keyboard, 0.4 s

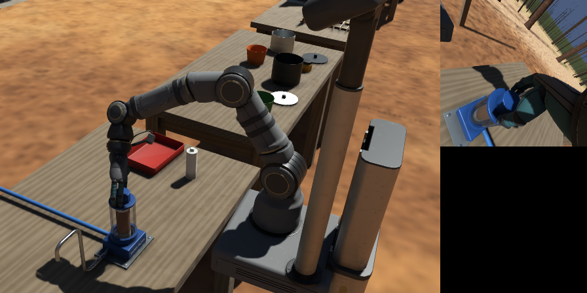R -208 809 976, 0 100 0, -6 0 -100, 55, tips 13 6 104, 18 73 105, 4 73 105. Base. Camera 1003, 4 55 84, 100 -7 0

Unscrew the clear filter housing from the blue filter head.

> e46 x1
